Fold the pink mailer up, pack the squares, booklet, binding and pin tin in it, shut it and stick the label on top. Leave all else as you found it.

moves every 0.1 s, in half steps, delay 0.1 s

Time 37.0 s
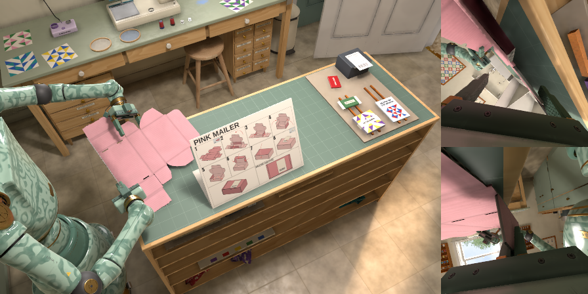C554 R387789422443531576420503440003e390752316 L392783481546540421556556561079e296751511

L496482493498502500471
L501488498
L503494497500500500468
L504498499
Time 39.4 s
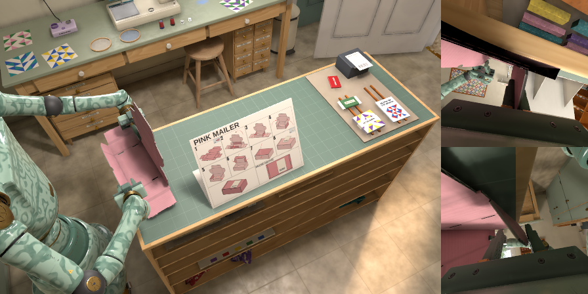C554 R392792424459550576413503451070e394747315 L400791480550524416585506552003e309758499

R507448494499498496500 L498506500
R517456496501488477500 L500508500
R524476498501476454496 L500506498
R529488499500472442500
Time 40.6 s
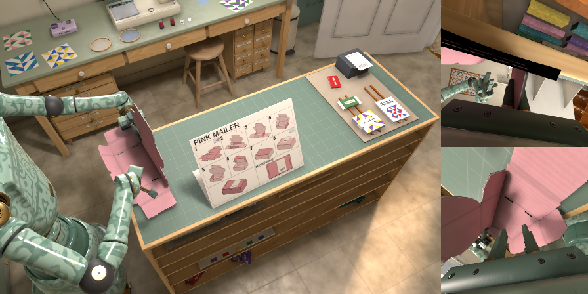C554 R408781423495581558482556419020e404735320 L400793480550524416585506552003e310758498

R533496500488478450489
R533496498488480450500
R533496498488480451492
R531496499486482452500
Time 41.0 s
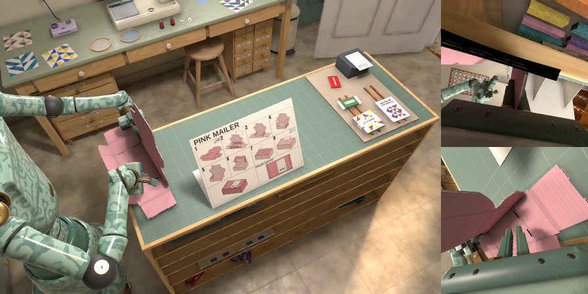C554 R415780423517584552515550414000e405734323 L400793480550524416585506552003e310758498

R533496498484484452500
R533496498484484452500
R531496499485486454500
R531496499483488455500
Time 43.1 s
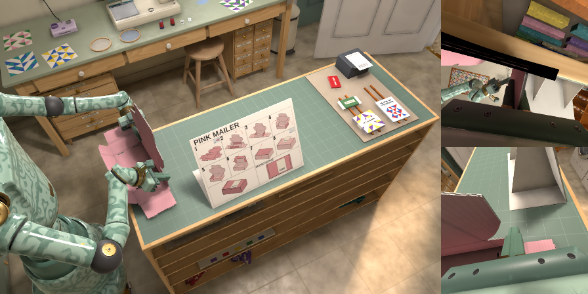C554 R437787427563567539553500415000e406738336 L400793480549524416585506552003e310759498

R476528496493500514500
R452520495488500519500
R437514505487498522500
R432514523487498522500
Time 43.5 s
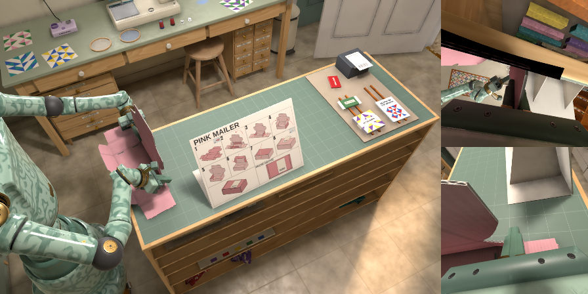C554 R432791427556575534553500415000e406739338 L400793480549525417585505552003e310758498

R438512532488500519500e500502549
R440512533490500517500e498502552
R446512530491500515500e495508547
R459510535493500512500e494508549
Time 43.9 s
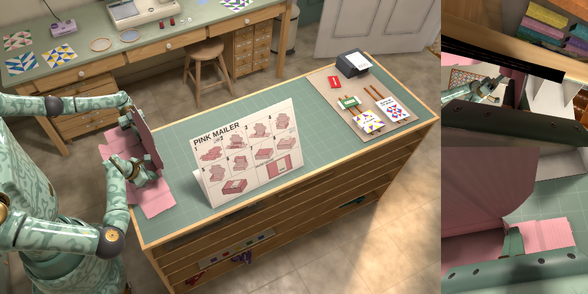C554 R420793433546584528553500415000e405740347 L400793480549524416585505552003e310758498

R478506543494500510500e494502553
R498502544e497496546
R511500534497498505500 L500502498500500500500
R511498520
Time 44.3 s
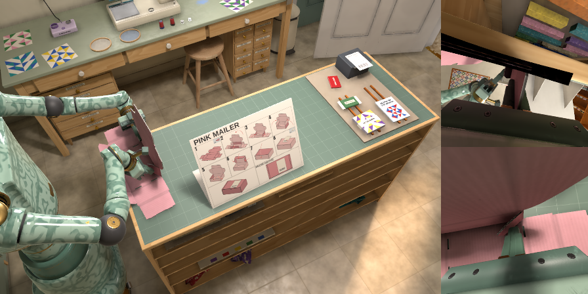C554 R416795441541588525553500415000e404740357 L400793480549524416585506552003e310758498

R504494507
R490480492501500498500 L499502496
R481460480503500495500
R476448463505500495500
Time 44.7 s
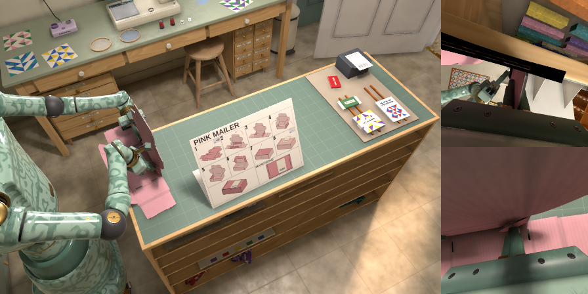C554 R416792441540588525554500416000e405738356 L400793480549524416585506552003e310758498

R479448448506500492500
R485478432507500486500
R490512418507500480500
R490532410507502478500
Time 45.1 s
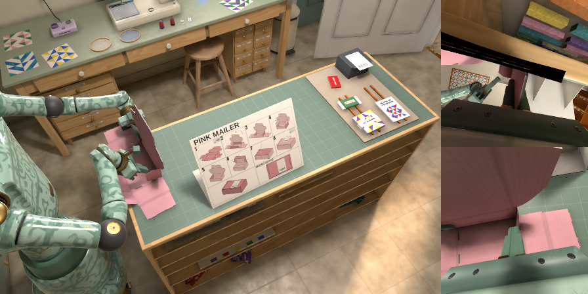C554 R412785430547583529554499416000e406739342 L400793480549524416585506552003e310758498

R490536408505504480500 L500502498
R486536411506504484500e478512417
R481536416507502486500e474508420
R475536424507500486500e470508427
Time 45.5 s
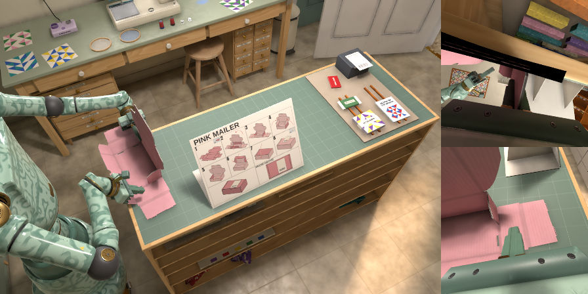C554 R409793410559574532552497414000e401742324 L400793480549524416585506552003e310758498

R469534431509500487500e470508435
R462528447512498491500
R454524472513496493500
R451514518
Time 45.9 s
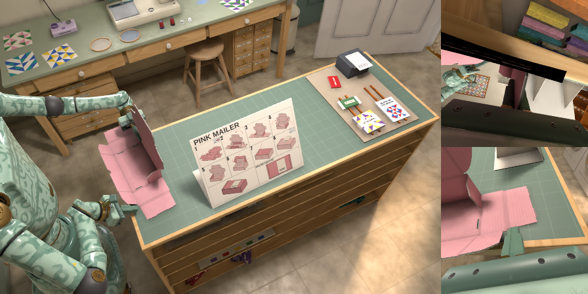C554 R402799397564567538552499415000e395744313 L400793480549524416585506552003e310758498

R455502559502498500500
R493486564493500512500e513518563
R529472553485500522500e538478553
R542462552485500524500e542468554
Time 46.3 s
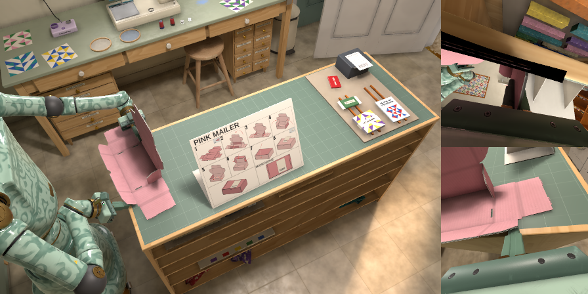C554 R397799407561570538553500415000e397748324 L400793480549524416585506552003e310758498

R529462561488500519500e534478562
R504470567491500515500
R483480566494500510500
R466496556496500507500
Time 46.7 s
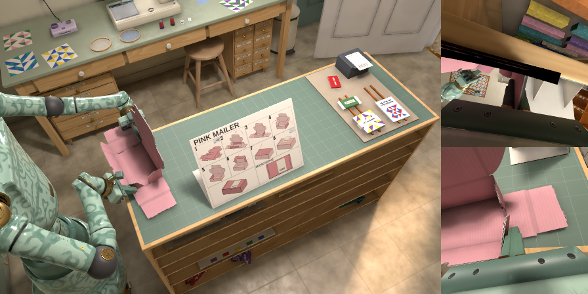C554 R401792420551580532553500415000e401747338 L400793480549523416585506552003e310758498

R457510543
R456520523499500502500e484520537
R461526508499500502500
R475518500499500502500
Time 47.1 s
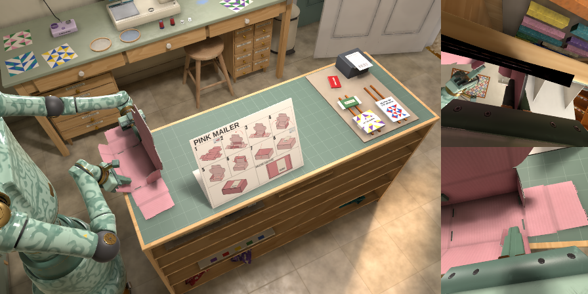C554 R393795428548582530553500415000e398751347 L400793480549524416586506551003e311758498

R489504499499500502500
R501468498498498507500
R513436495494498510520
R518424481494500510500e529460493
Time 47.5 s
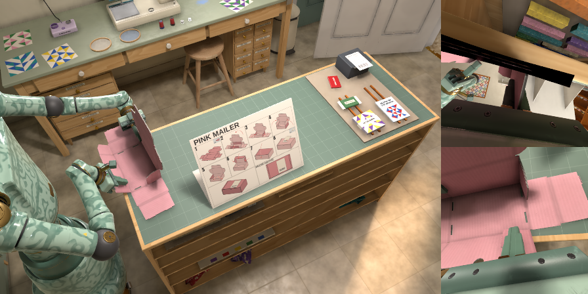C554 R391792427545585529553500415000e399750347 L400793480549524416586506551003e311758498

R521432466496500507540
R528462454499500502535
R534502455503502495500
R532556478507502488500
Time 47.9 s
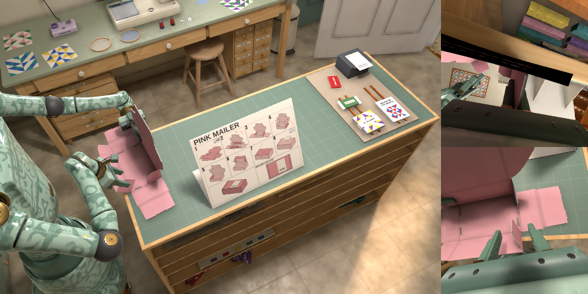C554 R396781420542587527554501416055e403744339 L400793480549524416586506552003e311758498

R526592506510500481500
R525584519513500478500
R526556520515500478500
R525532519514498480500e495508503
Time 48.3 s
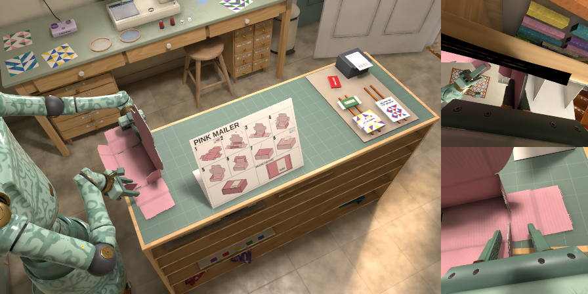C554 R403797421553578533553500415055e397751335 L400793480549524416586506552003e310758498

R525518519509498485495
R534502522501500496500
R544496526496500507490
R552504535493500512500
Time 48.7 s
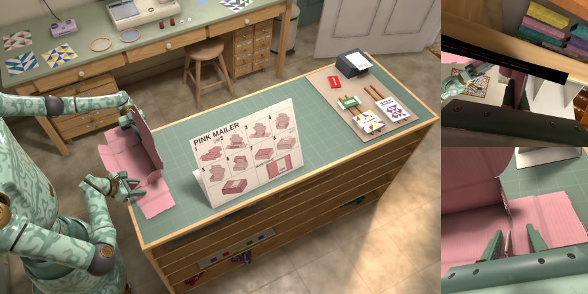C554 R408799425558573537554500416040e399749338 L400793480549524416585505552003e310758498

R548514536492502510460
R527514524e509490529
R507510513
hold
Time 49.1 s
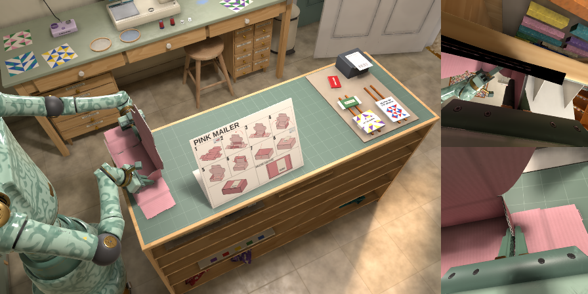C554 R415800431552578533554500416004e402746343 L400793480549524416585506552003e310758498

R504506501501500498500
hold
hold
hold
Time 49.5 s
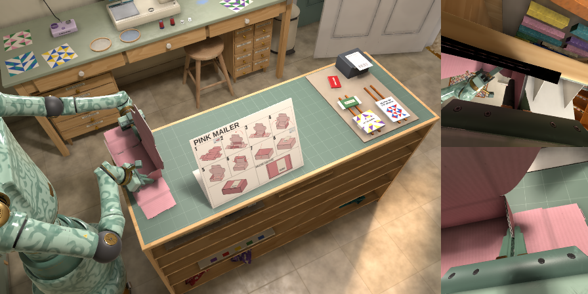C554 R415800431553578533553500415003e402746344 L400793480549524416585506552003e310759498

L500502500500500500513
hold
hold
hold
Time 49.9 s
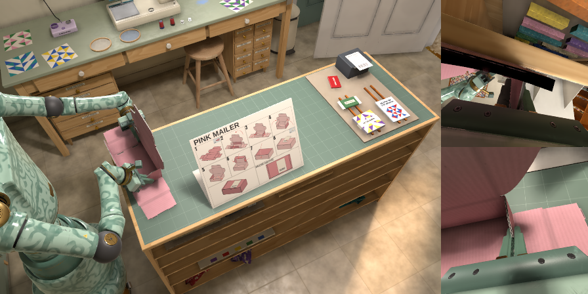C554 R415800431553578533553500415002e402746344 L400794480549524416585506552016e310759498

L493502512504502499518
L479508534509504502500
L470510545517506504519
L467506535524510506500
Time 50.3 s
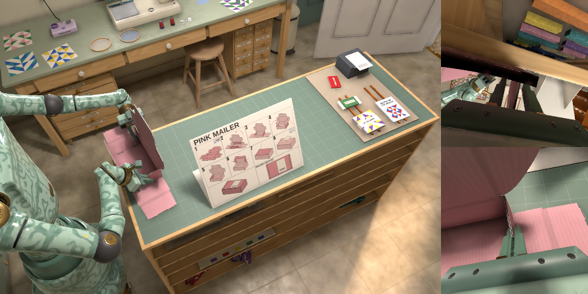C554 R415800431553578533553500415002e402746344 L396795486547530417586504550053e309757501

L468502520531512509519
L470500513535514510500
L471500509536514512519
L473498507536514512500
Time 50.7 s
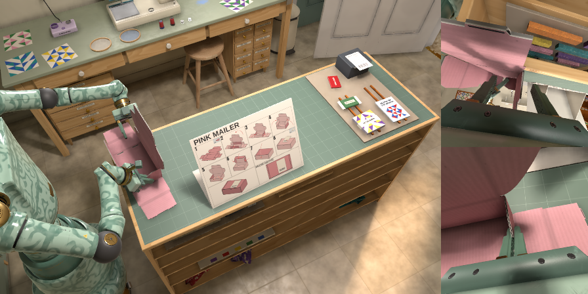C554 R415800431553578533553500415002e402746344 L390795489536553423591499542091e303753507

L471498507538516511519e484482520
L471496507538516511500
L463496499529524507500
L445498487513540503500
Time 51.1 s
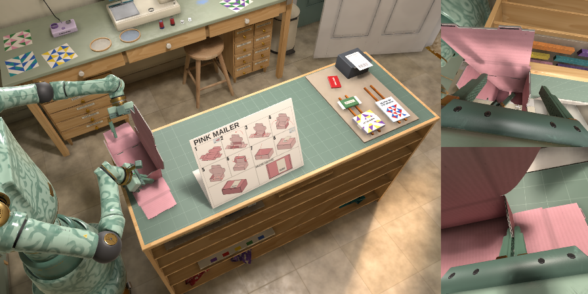C554 R415800431553578533553500415002e402746344 L383794490522573435596496529110e300749512

L436502475502542501500
L444502464500526500500
L459504459500494500500
L482502459498460500500
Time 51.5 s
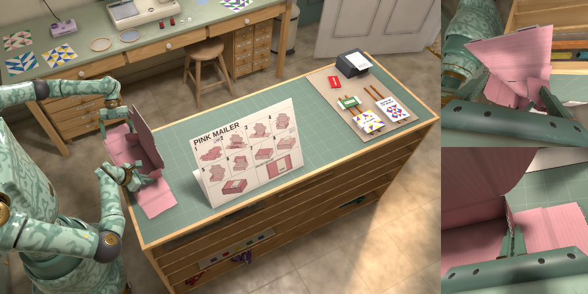C554 R415800432552578534554500416002e402746343 L371795483512575435599496514110e293749513

L507502469498442500500
L527502485498442500500
L537502501500458498490
L541498515504480491500e503514489
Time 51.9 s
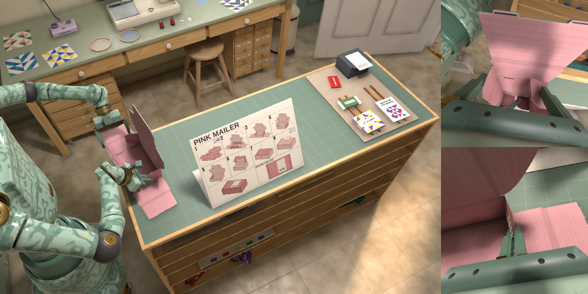C554 R416800431552578533553500415002e402746344 L375796480536574443587496550100e284751513

L534496512505494488470
L519500503506500490500
L509504496506500492474
L507506488504500491500
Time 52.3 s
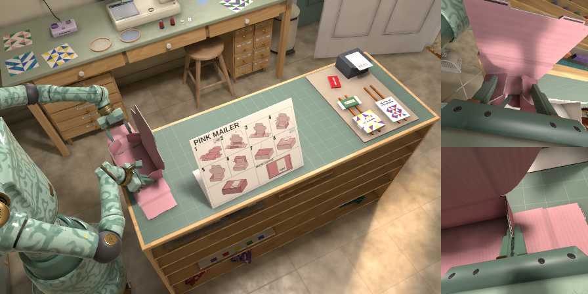C554 R416800431553578533553500415002e402746344 L380796481542574447585488552046e285753511

L511504479504500491500
L517502467504500491500
L523504459504500493509
L527504458505500495500
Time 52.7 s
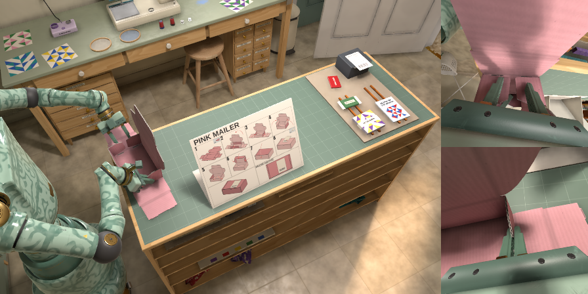C554 R416800431553578533553500415002e402746344 L383797475547573450584481551055e286756508

L528502462502500500517
L525504467495500505500
L520504474492500510514
L512504481493500512500
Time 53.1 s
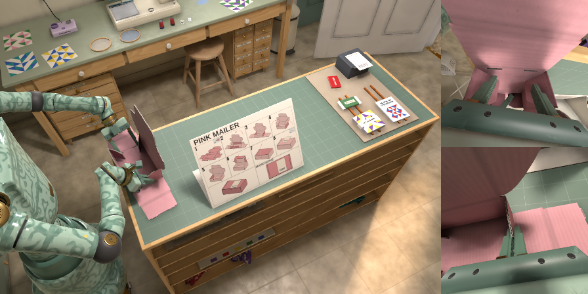C554 R416800431553578533553500415002e402746344 L388797469545573448584485551086e292758506

L505500486494500510500
L502500493
L503500495500500500503
L501500496500500500500
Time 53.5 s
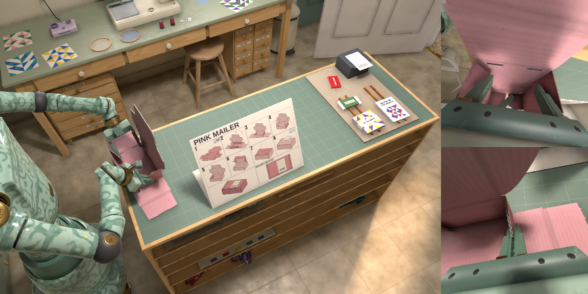C554 R416800431553578533553500415002e402746344 L389798467542574447585489552089e295758505

L500498498501500498490
L503494503504500493490
L499484506507500488490
L493468506510500483460
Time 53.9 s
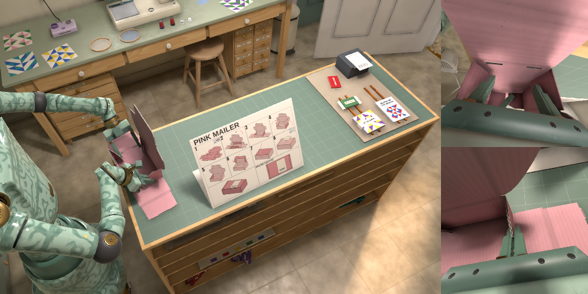C554 R416800431553578533553500415002e402746343 L389796467545573449584484551078e293758505

L484454510508500484490
L476446520505500488461
L471452540510508489500e465474527
L472466561519524485500
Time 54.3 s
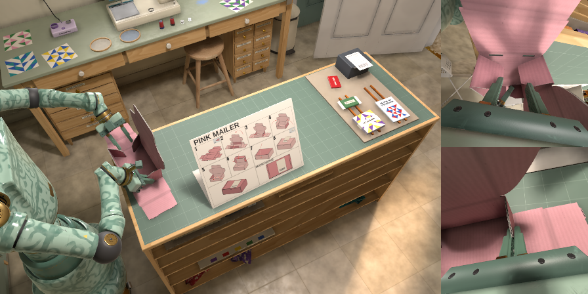C554 R416799431553578533553500415002e402746344 L384786472551572453583472548017e285754510

L474480570526538479492
L476490570525540477500
L476500563523540478500
L479508557521538478500
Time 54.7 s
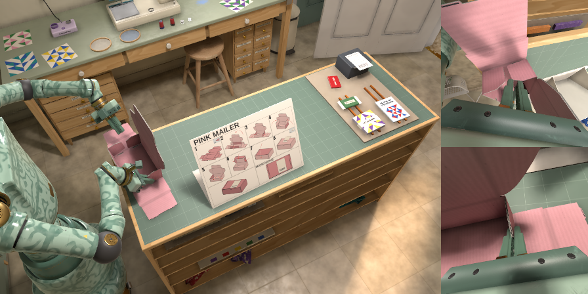C554 R416799431553578533553500415002e402746343 L379783486550573453586452517008e279748515

L480514552519536479500
L480518552517536477500
L481520550517534475492
L482522546514532474500e487512489
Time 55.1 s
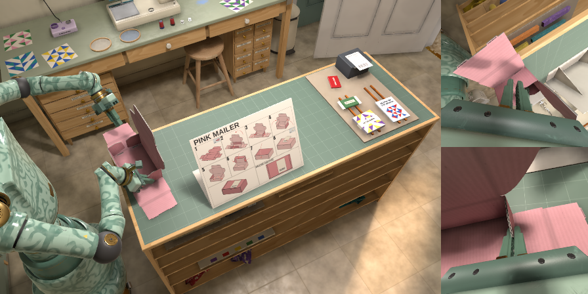C554 R416799431553578533553500415002e402746343 L374787497549571449577438488000e276747515

L482522544514532472500e488516486
L482524544513530470500
L481524542513528470500
L481522540513526468500
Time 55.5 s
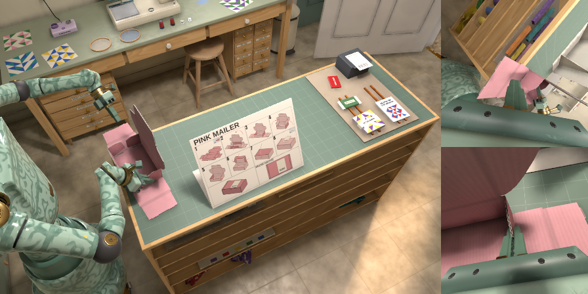C554 R416799431553578533553500415002e402746343 L370791507552565445558426466000e274750513

L482522537514522464500
L482522535513520462500
L488516526511516469500
L495508512
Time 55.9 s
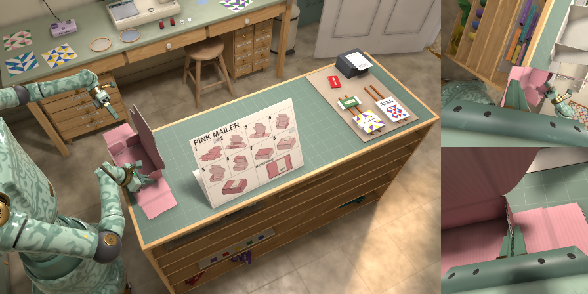C554 R416799431553578533553500415002e402746343 L367796514559556442531418452000e273754509

L500502502501502496500
hold
hold
R501508498507500502500 L497500497
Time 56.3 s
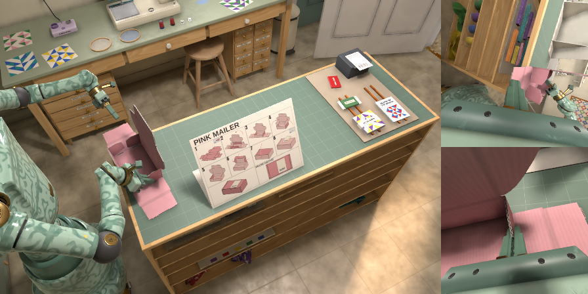C554 R416799431553578533553500415002e402746343 L367796514560555442529418451000e273755509

R501508498515500509500 L496502493
R501508496519500510500 L500504490
R501508496519500510500 L507504486
R501508498512500505500 L515504476
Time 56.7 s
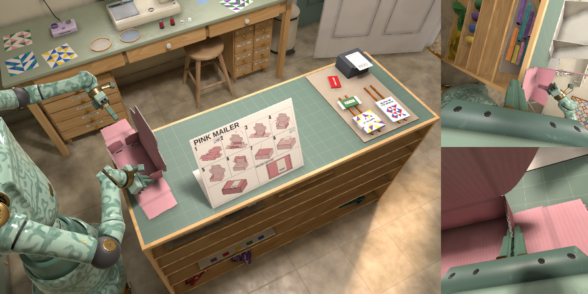C554 R416799431547577542553514416002e402746338 L367797512560556442529418451000e272755508

L521502466
L524496463
L522490464500498500515
R500510500495500495500 L517476475500496498500
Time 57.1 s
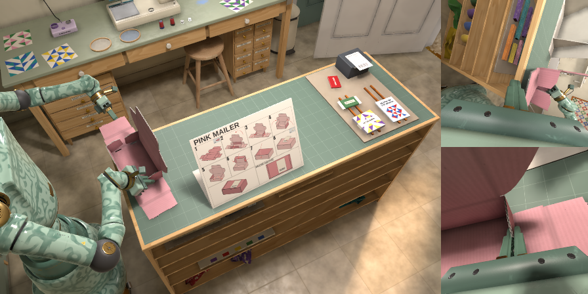C554 R416799431547577543553515416002e402745337 L371796505560556442530418451014e273757506

R498510500488500493500 L509464485499494494526
R497508503487500491500 L512458481498492492500
R497508503487500491500 L516458471496492491524e487508489
R499508502488500493500 L525462459491492490500
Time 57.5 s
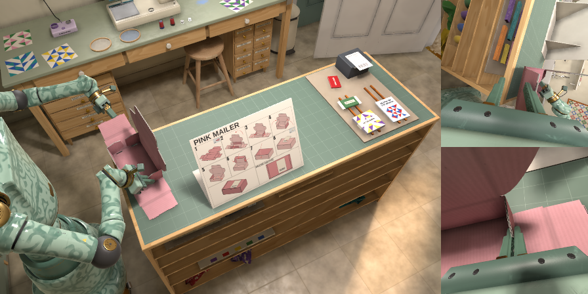C554 R416799431551578537554505416002e402746341 L374788501565552445528416454064e270757506

R498508500492500494500 L534468446489492488516
L543478432491492488500
R498508500498502499500 L546486421491492490504
L549496414494492491500
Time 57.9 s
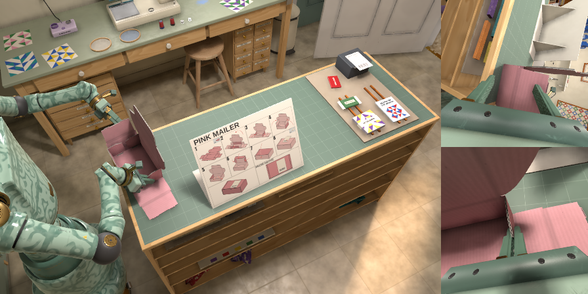C554 R416799431553578534553500416002e401746343 L382783487572543446524411462084e272763500

L547506416501492496495e530538455
L535518440530494511500e533518482
L519524467558494527489e543498506
L509528487570494534500e554494509
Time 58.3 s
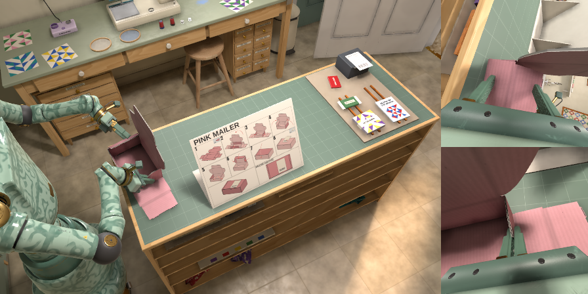C554 R416799431553578534553500415002e401747343 L390786474571557459532422447069e279766496

L505532495570494534487e565502496
L501532504565494529500
L499528504558496525490
L497524511550496519487
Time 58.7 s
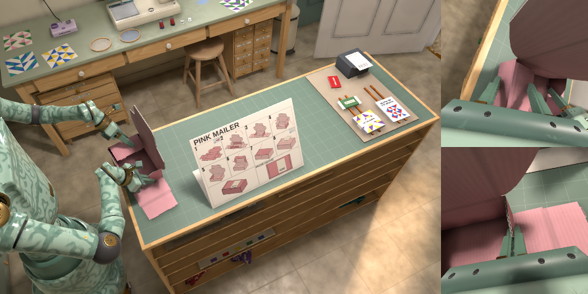C554 R416799431553578533553500415002e401747343 L390792474557582496548462421047e292767494

L495522512543498516490
L493518514532500515489
L493512512524500513484
L493506512521500511500
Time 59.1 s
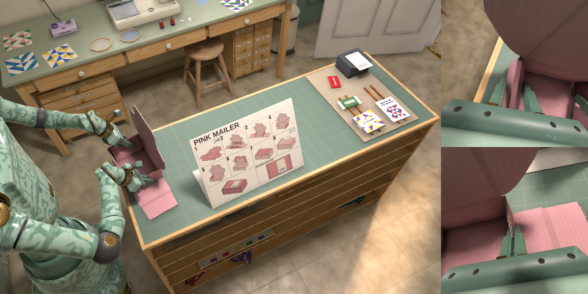C554 R416799431553578533553500415002e401747343 L389795476548586517552488415022e297768490

L493502512519500512490
L493500514513500509491
L494498516505500505491
L494494516506500499491
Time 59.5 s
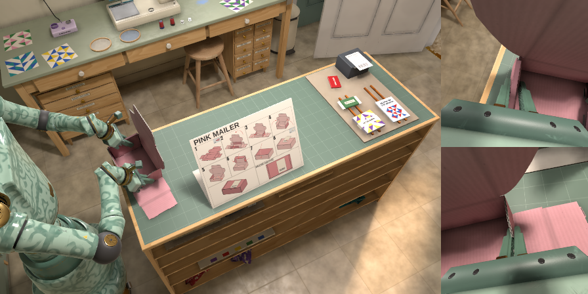C554 R416800432553578533553501415002e401747344 L388795477544587524552498415016e300769489

L495490512507500496492
L498492507505500497495
L498494507504500499495
L497496505502502500495
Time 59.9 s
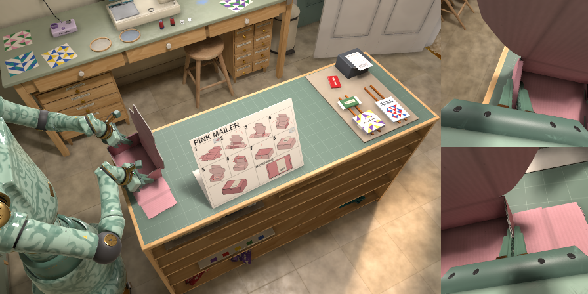C554 R415799432552578534553501415002e401747343 L387794478545585527553500415009e299769489

hold
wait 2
L499504506505502488500
L499512506511502479504
L499516506513502478500
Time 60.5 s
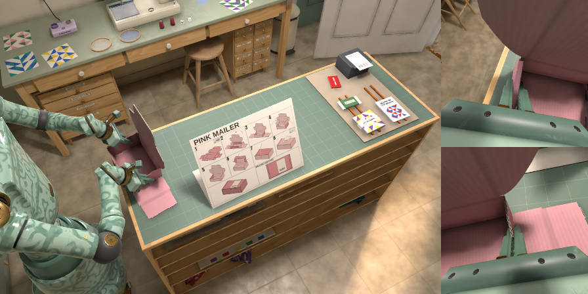C554 R415800432553578533553500415002e401747344 L388794478548583530553500415009e297769489

R503506495500500498510 L499522504510502483508
L499528504507502488500
L501522504505502488500
L501520504504502493500
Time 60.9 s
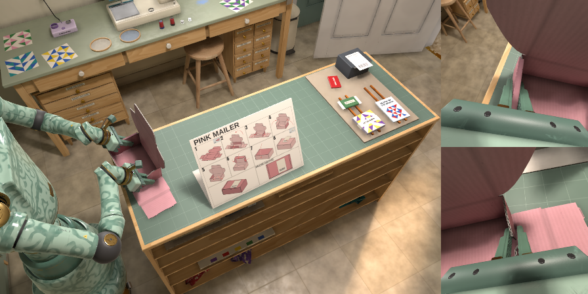C554 R416800431553578533553500415012e401747344 L388797479557574536553500415010e293769491

L499520502501502498510
R500506500 L499522502501502498503
L499522502
L499522502
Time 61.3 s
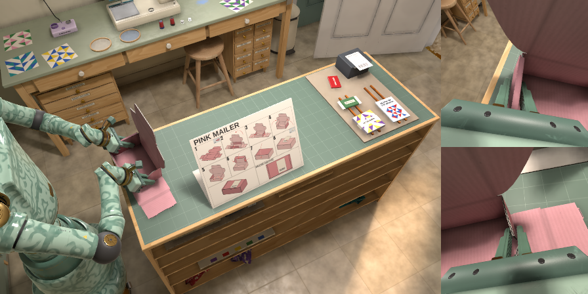C554 R416800431553578533553500415012e401747344 L388798479558573536553500415013e293769490

hold
L499522502503502495500
hold
hold
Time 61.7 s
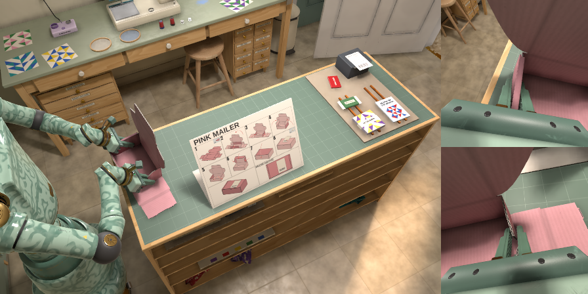C554 R416800431553578533553500415012e401747344 L388798479557574535553500415013e293769491

R493496498501500498511 L499500502501500498500
R485484491 L496482501500500500487
R476456485e507488486 L498478500e501496504
R470430479500500500496e511478487
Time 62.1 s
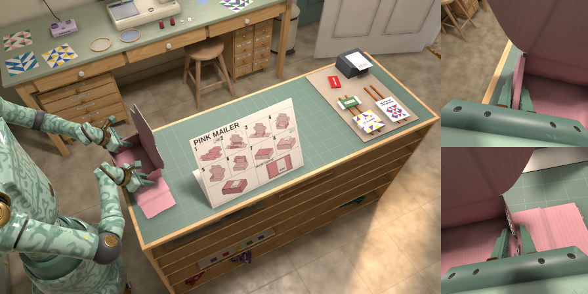C554 R414797430553578533553500415023e402746342 L388796479556576534553500415009e293769490

R477420475e514476482
R491426471499498502500e516472480
R516464465490496517500
R538500462479492534494
